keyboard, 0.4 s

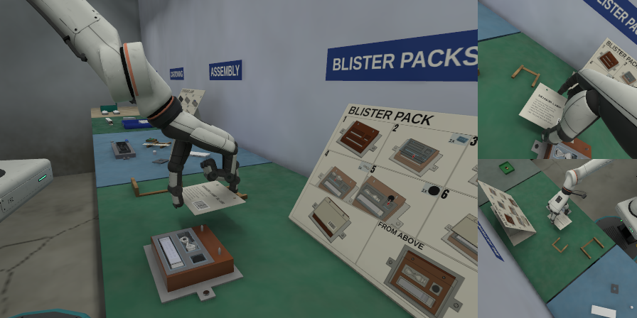R -68 236 598, 1 100 10, 88 -5 47, 73, tips 22 1 176, 22 129 178, 9 62 101, -14 58 90, -30 56 81. Camera 321, 0 26 97, 100 0 0

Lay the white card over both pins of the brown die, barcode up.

> a16 f3 s89 e1 x15
